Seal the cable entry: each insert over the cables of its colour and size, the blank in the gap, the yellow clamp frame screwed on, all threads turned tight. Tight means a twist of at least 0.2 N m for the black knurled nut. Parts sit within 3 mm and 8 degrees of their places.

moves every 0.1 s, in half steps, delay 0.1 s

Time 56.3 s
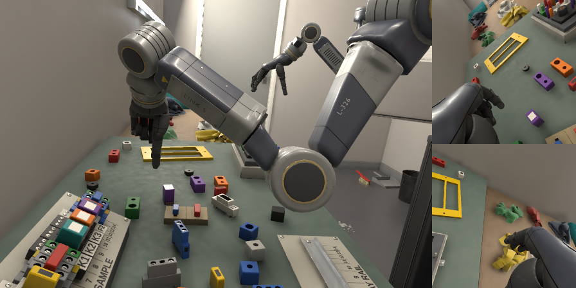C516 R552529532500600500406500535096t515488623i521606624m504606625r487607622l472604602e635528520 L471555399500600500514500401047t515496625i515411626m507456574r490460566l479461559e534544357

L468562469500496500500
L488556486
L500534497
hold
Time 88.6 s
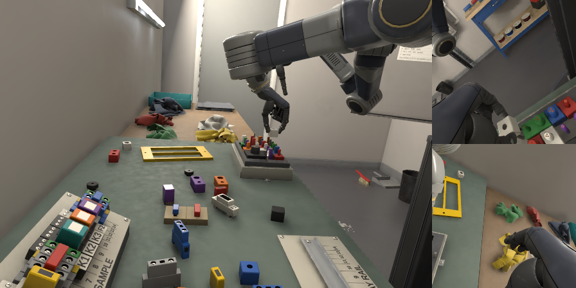C516 R552529533500600500406500535096t515488623i521606624m504606625r487607622l472604602e635528520 L553556493500600499400500493012t515472624i516436625m507455562r490457556l478458551e519501420

hold
hold
L496508495
L492518494500498500500
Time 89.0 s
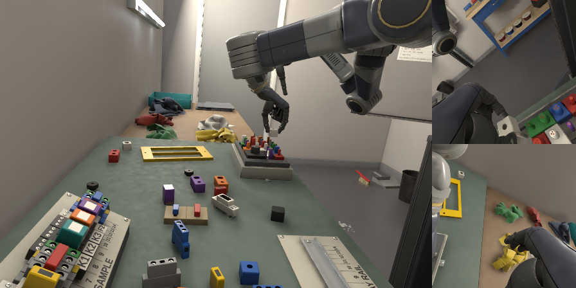C516 R552529532500600500406500535096t515488623i521606624m504606625r487607622l472604602e635528520 L552557493500600500400500493012t515472624i516436625m507455562r490457556l478458551e519501419

L494522495
L498522496t502483495i502516495
Lt501494499i501506499
L500504497t500501500i500499500
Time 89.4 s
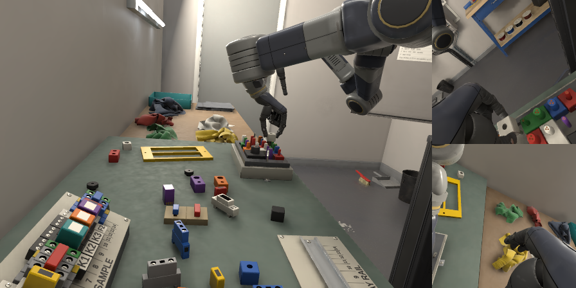C516 R552529533500600500406500535096t515488623i521606624m504606625r487607622l472604602e635528520 L551561493500600500400500492012t515472624i516436626m507455562r490457556l478458551e519503419

Lt500502500i500498500
Lt500504500i500497500
L502498497t500504500i500497500
Lt500505500i500495500m500501505r500502504l500502504
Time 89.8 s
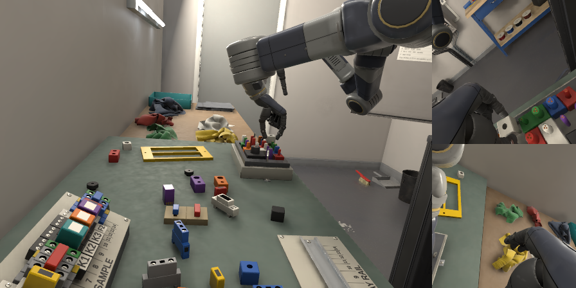C516 R552529533500600500406500535096t515488623i521606624m504606625r487607622l472604602e635528520 L551562493500600500400500492016t515475624i516432626m507455562r490457556l478458551e519503419

Lt500505500m500502507r500501503l500501503
Lt500505500m500502508r500502507l501502506
Li499499500m500500506r500501504
Lt500501500m500499505r500500504l500500503
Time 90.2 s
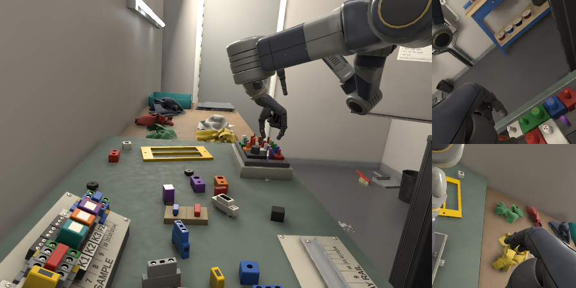C516 R552529533500600500406500535096t515488623i521606624m504606625r487607622l472604602e635528520 L551562493500600500400500492022t515479624i516428626m507457569r490458560l478460554e519503419

Lt500499500r500500502l500500502
Lt500498500r500500502l500500502
Lr500500502l501501502
Lr500500502
L501496496t500501500i500497500r500501501
L492486481t500502500r500501501
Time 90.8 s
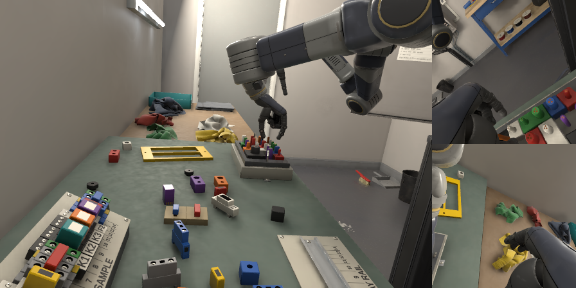C516 R552529533500600500406500535096t515488623i521606624m504606625r487607622l472604602e635528520 L551561493500600500400500492023t515479624i515428626m507456574r490459565l479461559e519503419

L479478464
L463484442500498500500e459500444
L452494424500496500500t500501500e452504427
L446500415500496500500e455510416
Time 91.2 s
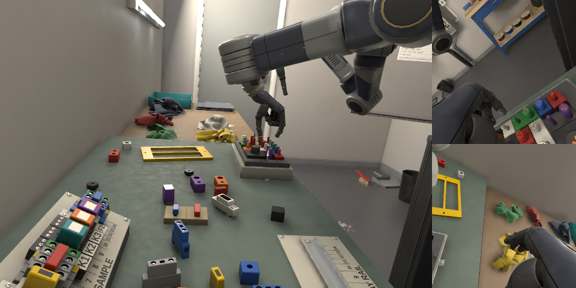C516 R552529533500600500406500535096t515488623i521606624m504606625r487607622l472604602e635528520 L545558484500600500400500491026t515481624i515425626m507456574r490460566l479461559e511504407

L447502413500496500500e463512415
L448502416e472510417
L448502416498496499500e478508419
L448506416498496499500e484510418
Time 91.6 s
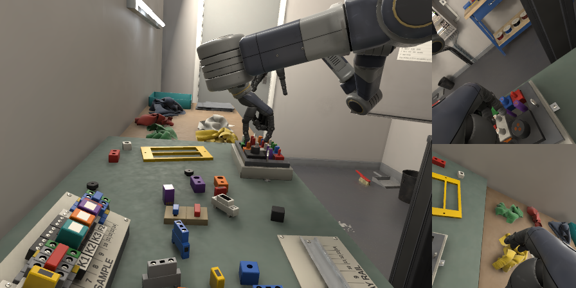C516 R552529533500600500406500535096t515488623i521606624m504606625r487607622l472604602e635528520 L533559466500600501401500488026t515482624i515425626m507456574r490460566l479461559e503506388

L447510418500496500500e489510422
L447518418e495510426
L448524419499498502500e501510428
L452530421500496500500e505512436
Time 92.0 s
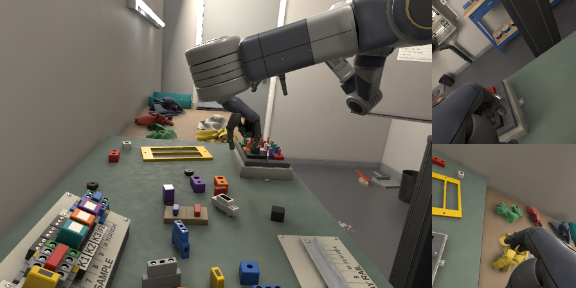C516 R552529533500600500406500535096t515488623i521606624m504606625r487607622l472604602e635528520 L522561450500600501401500486026t515482624i515425626m507456574r490460566l479461559e502508374

L454534425498496499500e509512442
L460528437e509510454
L470522453499498502500e507506468
L485512474
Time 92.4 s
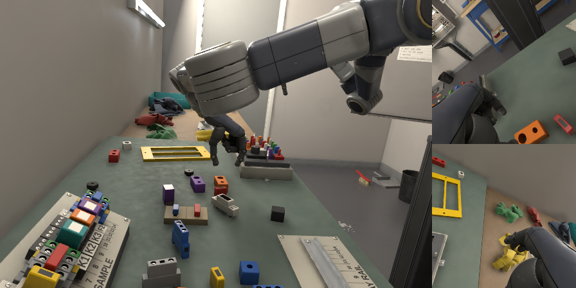C516 R552529532500600500406500535096t515488623i521606624m504606625r487607622l472604602e635528520 L511569434500600501401500483026t515482624i515425626m507456574r490460566l479461559e504511359

hold
hold
hold
hold
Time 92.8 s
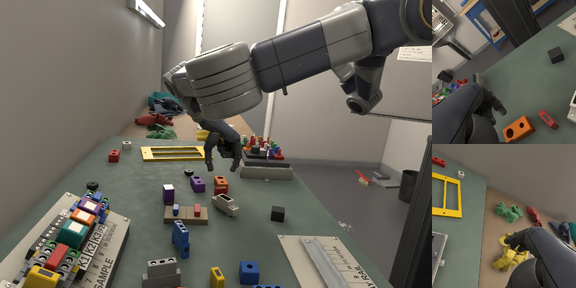C516 R552529533500600500406500535096t515488623i521606624m504606625r487607622l472604602e635528520 L509570432500600500402500483026t515482624i515425626m507456574r490460566l479461559e504511359

L503514500t500497500i500504500
L503528500t501494500i501508499r500500499
L503530500t500497500i500503500r499500500
L503528500t500494499i500507499r500500499
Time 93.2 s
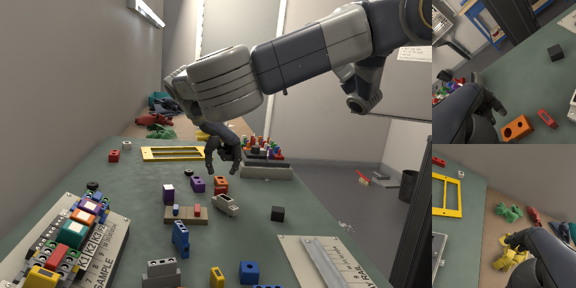C516 R552529533500600500406500535096t515488623i521606624m504606625r487607622l472604602e635528520 L510574432500600500402500483020t515478624i515430625m507456574r490460566l479461559e505513360

L501526498t500498500i500503500r500500501
L501524498t500496500i500505500
L501514498i500504500
L501504498t500496500i500505500
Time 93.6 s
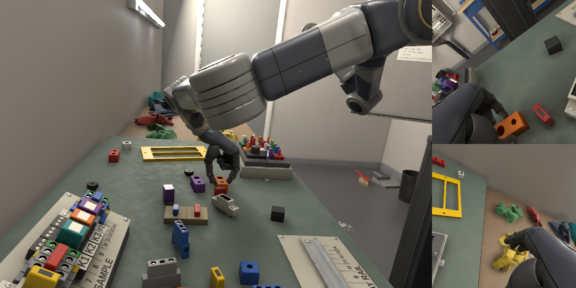C516 R552529533500600500406500535096t515488623i521606624m504606625r487607622l472604602e635528520 L510579432500600500402500483016t515475624i515433625m507456574r490460566l479461559e506515360

Lt500497499i500504499
L501494498t501489497i502511497m500500498r500500498l500500499
L501470498t501481495i503518494m500500497r500500497l501500497e492484497
L503442502500498500500t501479494i503520493e488472493
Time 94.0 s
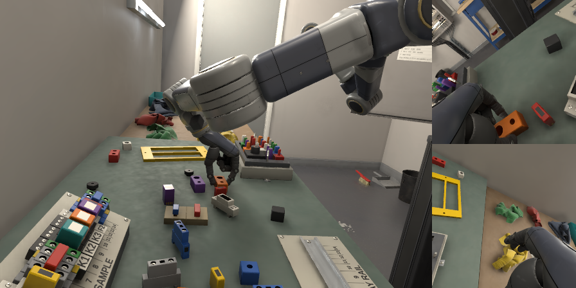C516 R552529533500600500406500535096t515488623i521606624m504606625r487607622l472604602e635528520 L510579432499600500401499483013t515474624i515436625m507456574r490460566l479461559e506515361

L511430516501488498500t502479494i503521493m500500497r500500497e488474496
L520434530501478498500m500500497r500500497l501500497
L526450542500470500500m500500497
L532464551500466500500m500500497r500500497
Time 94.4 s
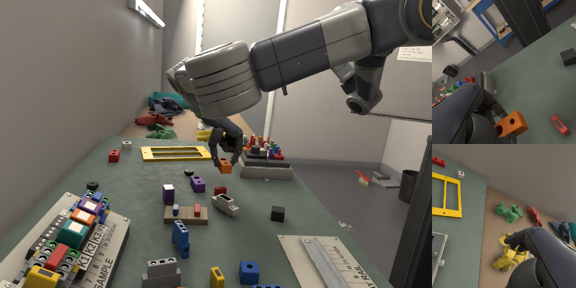C516 R552529533500600500406500535096t515488623i521606624m504606625r487607622l472604602e635528520 L512564437500600500404500471012t515473624i516436625m507456569r490460562l479461555e503510360

L532472557500462500500t502479493m500500497r500500497l500500498
L532474557500462500500e496496515
L534478558501462498500m500500497r500499497l500499498e496494519
L534482558503462500500e497498520
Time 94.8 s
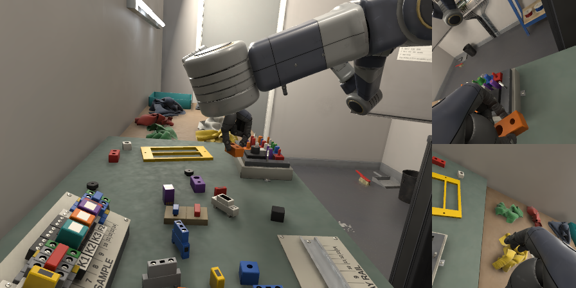C516 R552529533500600500406500535096t515488623i521606624m504606625r487607622l472604602e635528520 L519559448500600500414500449012t515472624i516436626m507456566r490460559l479461553e503510362

L536488559502462501500e498500526
L536492559500460500500i503521492m500499498r499499499l500499499e497498530
L536494559501460498500e496494535
L534496561502462501500
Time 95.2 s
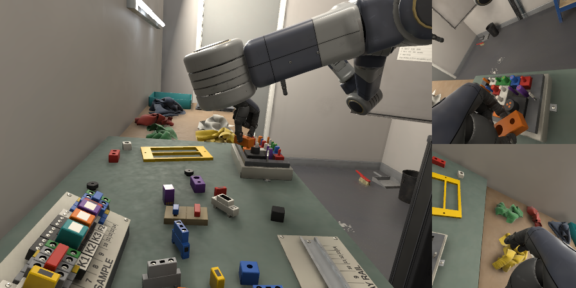C516 R552529533500600500406500535096t515488623i521606624m504606625r487607622l472604602e635528520 L527556464500600500435500424012t515472624i515436625m507455563r490459557l479460551e502509370

L534498561502462501500r500498499l500499500
L537498560501462498500
L537498560501462498500
L536498559502460501500
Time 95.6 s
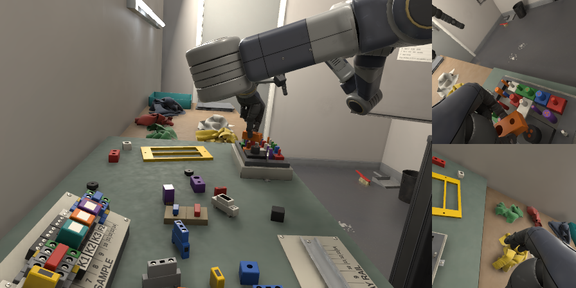C516 R552529533500600500406500535096t515488623i521606624m504606625r487607622l472604602e635528520 L534556476500600500456500410012t515472624i515436625m507455563r490458556l478459551e502508378

L536496559502460501500e509488564
L536496562500462500500e514490571
L533498560500462500500e522496571
L532500554501462498500e525500564
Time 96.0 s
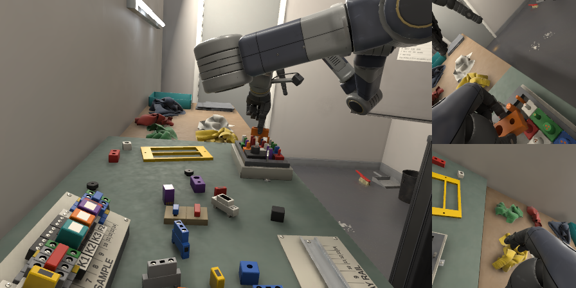C516 R552529533500600500406500535096t515488623i521606624m504606625r487607622l472604602e635528520 L542556491500600500487500401012t515472624i515436625m507455563r490457556l478458551e506506396

L526504542503470500500
L520508530502480501500
L510506513
L503500502
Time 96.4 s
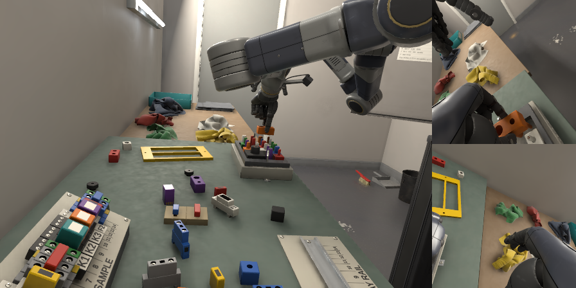C516 R552529533500600500406500535096t515488623i521606624m504606625r487607622l472604602e635528520 L547557500500600500506500400012t515472624i515436625m507455563r490457556l478458551e510507405

hold
hold
L500510497
L498522499500498500500
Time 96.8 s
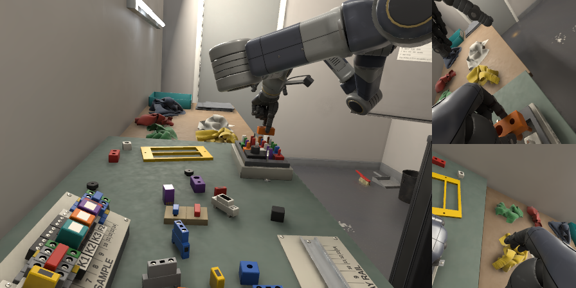C516 R552529533500600500406500535096t515488623i521606624m504606625r487607622l472604602e635528520 L547558501500600500506500400012t515472624i515436625m507455563r490457556l478458551e511507405

L498526499
L501526498
L501526498
L501524498t502484496i503516495
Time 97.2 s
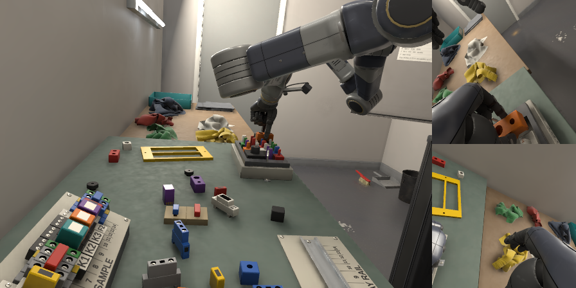C516 R552529533500600500406500535096t515488623i521606624m504606625r487607622l472604602e635528520 L547563501500600500507500400012t515472624i515436625m507455563r490457556l478458551e512509405

L502514497t501495499i501505499
Lt500501500i500499500
L501498498t500502500i500498500
Lt500503500i500497500
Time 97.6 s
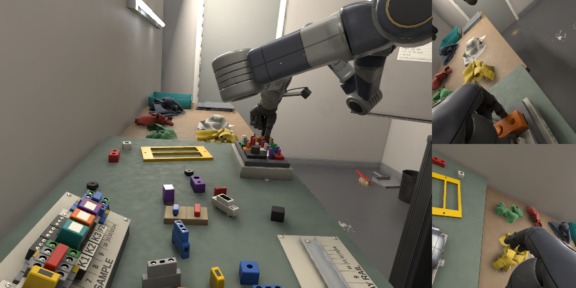C516 R552529533500600500406500535096t515488623i521606624m504606625r487607622l472604602e635528520 L547566501500600500507500400015t515474624i515435626m507455563r490457556l478458551e512511404

Lt500504500i500496500
Lt500505500i500494500m500501505r500501502l500501501
Lt500503500m500502507r500502506l501502505
Lt500501500m499501508r500501504l500501504
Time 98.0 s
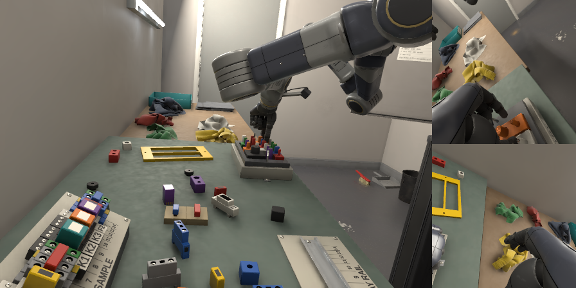C516 R552529533500600500406500535096t515488623i521606624m504606625r487607622l472604602e635528520 L547566501500600500507500400021t515479624i515429626m507455565r490458557l478459552e512511404

Lm499500506r500501503l500501503
Lm499500505r500500502l500500502
Lm500500502
Lm500500502r500500502
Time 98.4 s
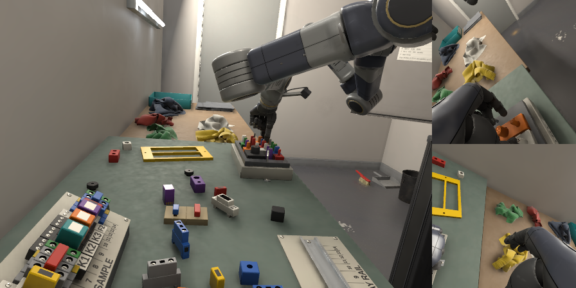C516 R552529533500600500406500535096t515488623i521606624m504606625r487607622l472604602e635528520 L547566501500600500507500400022t515479624i515427626m506457573r490459563l478460557e512511404

Lr500500502l500500502
Lr500500502
L501494496t500503500i500497499r500500502
L499472492l501500501e490482497
L495450484500498500500i500498500r500501501
L480460450500490500500r500501501
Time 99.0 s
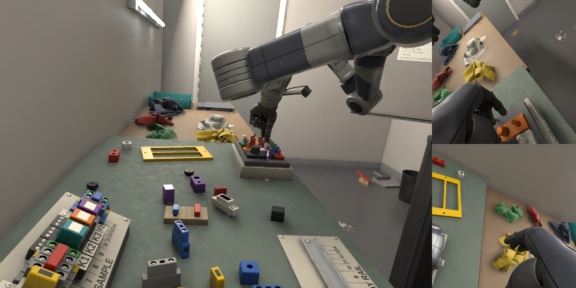C516 R552529533500600500406500535096t515488623i521606624m504606625r487607622l472604602e635528520 L547562500500600500507500400026t515481624i515425625m506456574r490459565l479460559e510508404

L466480415500482500500l500501501e470506427
L459492397500478500500e473512412
L458496396500478500500e479512407
L458498399500478500500e487512403
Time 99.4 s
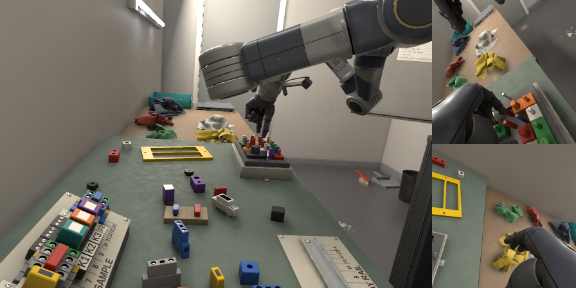C516 R552529532500600500406500535096t515488623i521606624m504606625r487607622l472604602e635528520 L539558483500600501521501402026t515482624i515425626m506456574r490460566l479461560e504510385

L460498400498478499500e493510402
L458498399498478499500e499508397
L458500399497480500500e506506392
L458498399499480502500e516500392
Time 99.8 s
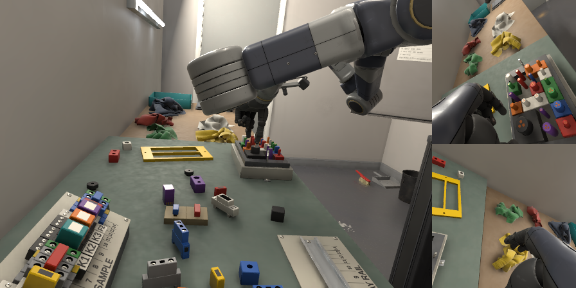C516 R552529533500600500406500535096t515488623i521606624m504606625r487607622l472604602e635528520 L531557464500600501535501406026t515482624i515425626m506456574r490460566l479461560e504512368

L459498397500478500500e524494391
L459498397498478499500
L458498399498478499500
L457498400497480500500e549480394
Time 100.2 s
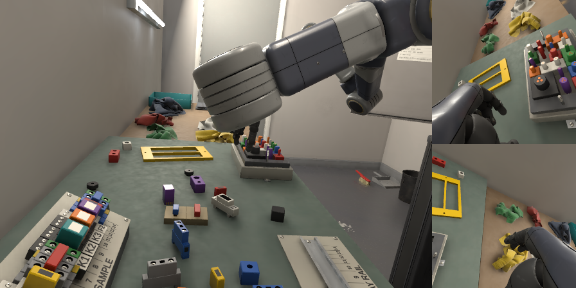C516 R552529532500600500406500535096t515488623i521606624m504606625r487607622l472604602e635528520 L520557439500600501551501414026t515482624i515425626m506456574r490460566l479461560e512511337

L458498399499480502500e557470398
L458496399500478500500e566466402
L458496399500478500500e577466410
L457498400498478499500e580464420
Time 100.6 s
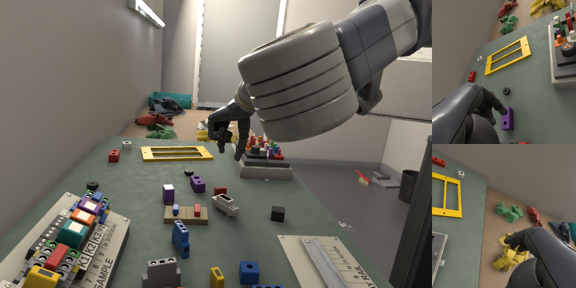C516 R552529532500600500406500535096t515488623i521606624m504606625r487607622l472604602e635528520 L510556418500600501564501424026t515482624i515425626m506456574r490460566l479461560e526505315

L459498402498478499500e580460430
L460498400500478500500e582454441
L458496399500480500500
L457496400500480500500
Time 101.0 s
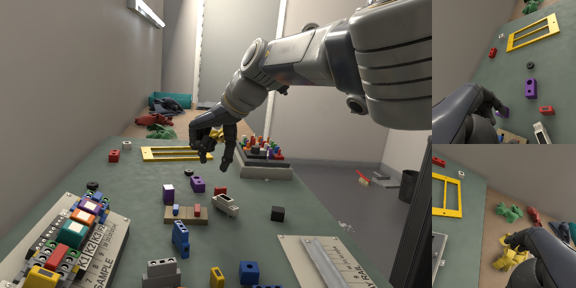C516 R552529532500600500406500535096t515488623i521606624m504606625r487607622l472604602e635528520 L501556396500600501576500435026t515482624i515425626m506456574r490460566l479461560e544495302

L457496400499478502500
L459496402499478502500
L459498402500478500500e549458484
L459498402500478500500
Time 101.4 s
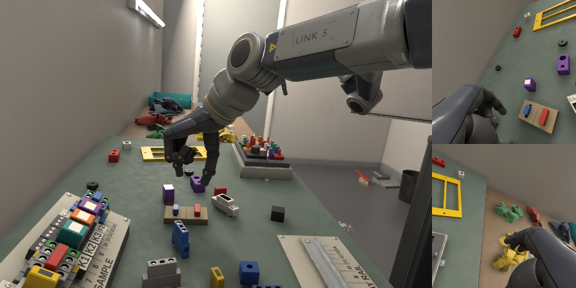C516 R552529532500600500406500535096t515488623i521606624m504606625r487607622l472604602e635528520 L491555374500600500585501448026t515482624i515425626m506456574r490460566l479461560e558486297

L459496402500478500500
L459496402500480500500
L460496400500480500500e521480496
L460496400500478500500e516482499
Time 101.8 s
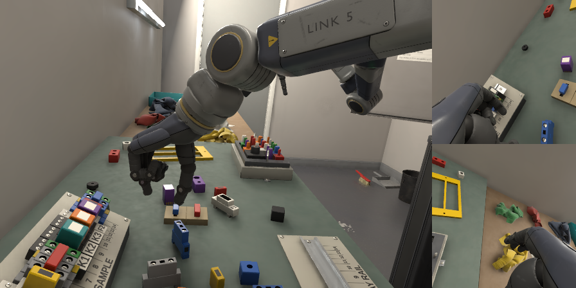C516 R552529532500600500406500535096t515488623i521606624m504606625r487607622l472604602e635528520 L481555353500600501593500462026t515482624i515425626m506456574r490460566l479461560e564480295

L459498402499478502500e504490501
L459498402497478500500
L459496402500478500500
L459496402500480500500
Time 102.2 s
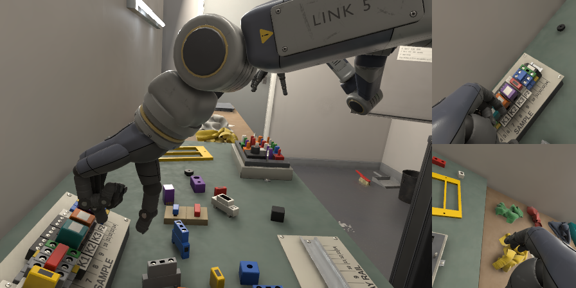C516 R552529532500600500406500535096t515488623i521606624m504606625r487607622l472604602e635528520 L471554331500600500598500479026t515482624i515425626m506456574r490460566l479461560e565480295

L461498398500478500500i499498500e487506500
L459498402499478502500
L459498402497478500500
L460498403500478500500e469514504
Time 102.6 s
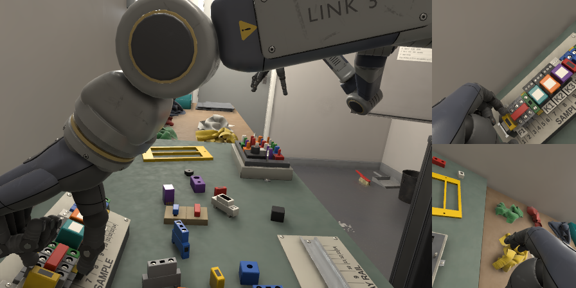C516 R552529532500600500406500535096t515488623i521606624m504606625r487607622l472604602e635528520 L462554310500600501600500495026t515482624i515425625m506456574r490460566l479461560e561483296

L460502403500478500500e462514507
L462514404499478502500e458522509
L462528407499478502500
L463546412497478500500
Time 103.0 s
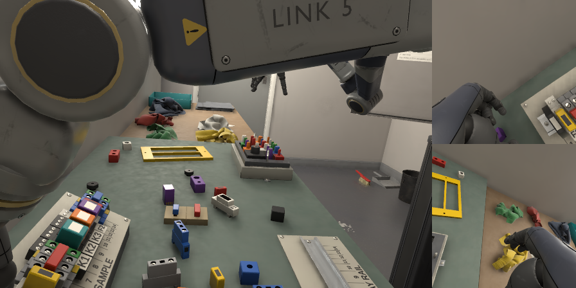C516 R552529532500600500406500535096t515488623i521606624m504606625r487607622l472604602e635528520 L452556288500600501599500511026t515482624i515425625m506456574r490460566l479461560e552488298

L468558423497480500500
L476556439497482500500
L482544457499486502500
L492522477499492502500
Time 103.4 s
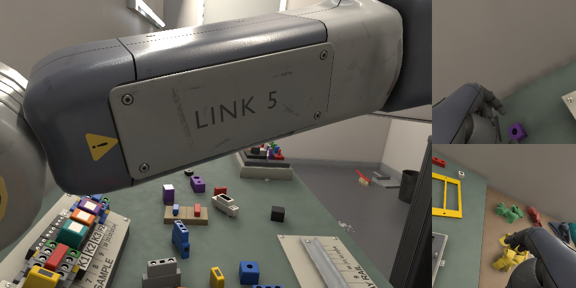C516 R551529532500600500406500535096t515488623i521606624m504606625r487607622l472604602e635528520 L445568273500600501597499525026t515482624i515425625m506456574r490460566l479461560e541498304

L500506493
hold
hold
hold
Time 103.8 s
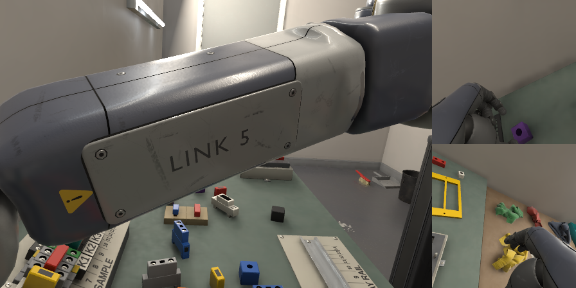C516 R552529532500600500406500535096t515488623i521606624m504606625r487607622l472604602e635528520 L445570271500600501596500527026t515482624i515425625m506456574r490460566l479461560e540499305

hold
L502498504
hold
L503496502
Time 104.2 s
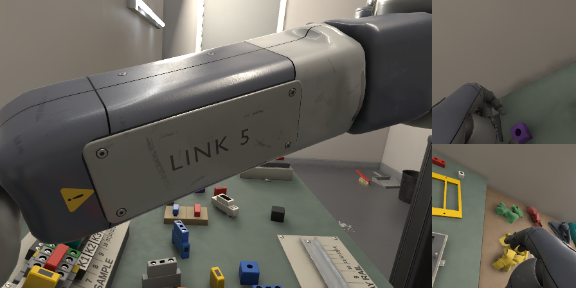C516 R551529532500600500406500535096t515488623i521606624m504606625r487607622l472604602e635528520 L445570272500600500596500527026t515482624i515425625m506456574r490460566l479461560e540498304

hold
hold
hold
L506512502t500498500i500502500
L509526504t501491499i501509499m500500499r500500499l500499499e500508503
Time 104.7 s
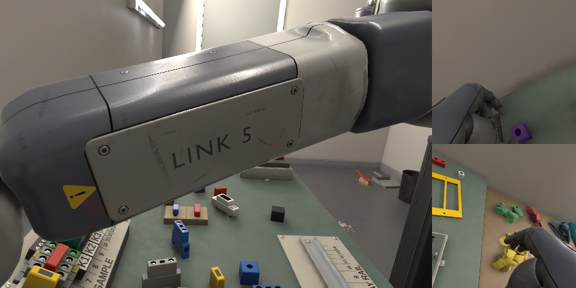C516 R552529532500600500406500535096t515488623i521606624m504606625r487607622l472604602e635528521 L445570272500600500596500527026t515482624i515425625m506456574r490460566l479461560e540498304

L509530504t500498500i500502500m500500501r500499500l500499500
L505526504t501492499i501508499m500500498r500499498l500499498
L502526501t499500501i499501501m500500501r500500501l500500501
L502524501t499498500i499503500
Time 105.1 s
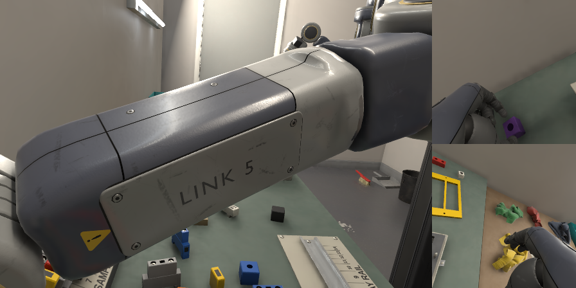C516 R552529532500600500406500535096t515488623i521606624m504606625r487607622l472604602e635528520 L446576272500600501596500527019t516477624i516429625m506457574r490459565l478460559e540501305

L502514501t499498501i499503501
Lt500496500i500505500
Lt500496500i500506500
L503492500t500498499i500503499
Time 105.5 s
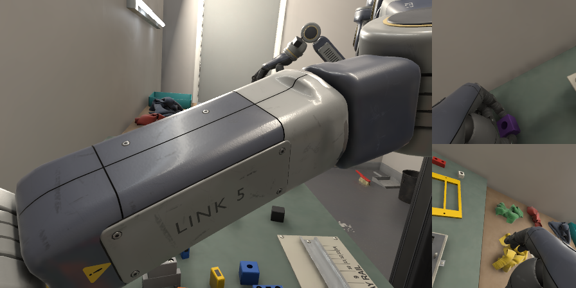C516 R551529532500600500406500535096t515488623i521606624m504606625r487607622l472604602e635528520 L446580272500600500596500527014t515474625i515433626m506457574r490460566l478461560e539503307

L503468500t501490498i502511497m500500498r500500498l501500498
L503440502t502482495i503518494m500500497r500500497
L506416515500506500500t502478493i503521492l501500497e529446474
L514406531500512500500m500500497r500500497l501500497e537436470
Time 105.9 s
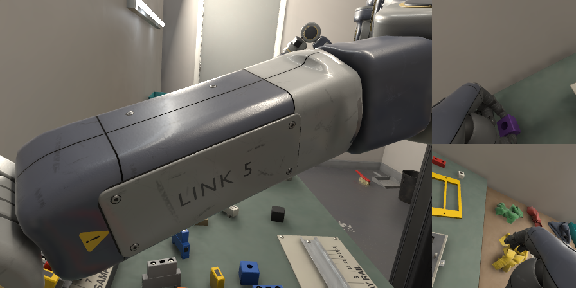C516 R551529532500600500406500535096t515488623i521606624m504606625r487607622l472604602e635528520 L446573272500600500596500527012t515473624i515435625m506456573r490460565l479461559e541500304

L524412551500516500500t502478493i504521493m500500497r500500497
L532426571500520500500m500500497r500500497l500500498
L537446585500524500500m500500497r500500497l500500498
L538466593501524498500e544470488
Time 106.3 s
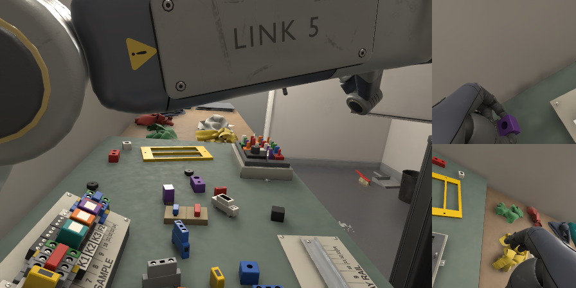C516 R552529532500600500406500535096t515488623i521606624m504606625r487607622l472604602e635528520 L450555283500600500599500516011t515472624i516436625m506456569r490460561l479461556e551487298

L539482599503524500500m500500497r500500497l500499498e539474492
L540492600502524501500e535480494
L540496600500524500500m500500497r500499498l500499498e528488496
L540498600501524498500e520492497
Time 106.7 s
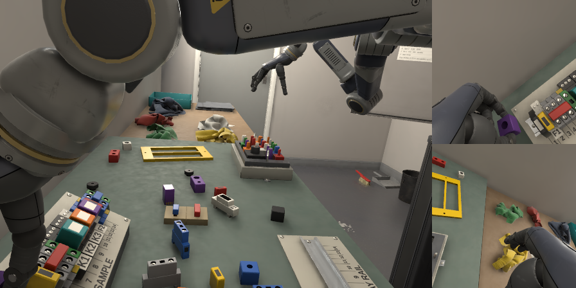C516 R552529532500600500406500535096t515488623i521606624m504606625r487607622l472604602e635528520 L460551306499600500600501496011t515472624i517436626m506456566r491460558l479460553e562481296

L540498600501524498500e517492498
L540500600502524501500t503479493m500499498r499499499l500499499e507488500
L540500600502524501500e502488501
L540498600501524498500e497492500
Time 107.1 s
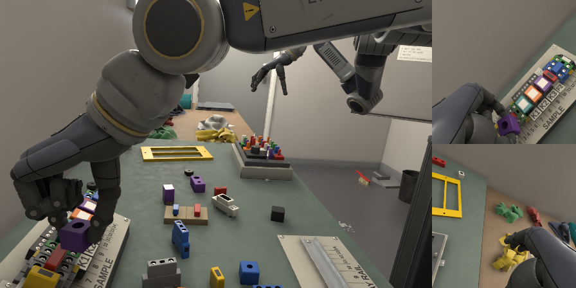C516 R552529532500600500406500535096t515488623i521606624m504606625r487607622l472604602e635528521 L468551328499600500598501478011t515472624i517436626m506456563r490459557l478459552e564478295

L541498598501524498500r500498499e492494501
L541498598500524500500e486496502
L540498600500522500500e479496502
L540498600502522501500e471504506
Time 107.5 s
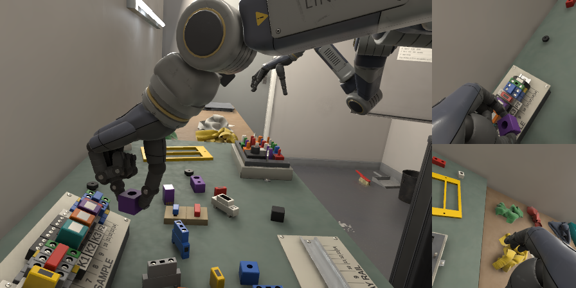C516 R552529532500600500406500535096t515488623i521606624m504606625r487607622l472604602e635528520 L477550350500600500592500461011t515472624i517435626m506455563r490457556l478458551e562476296

L540500600502524501500e465508506
L541500598501524498500e461514506
L541498598501524498500t504479493e453518510
L541500598500524500500e442520514
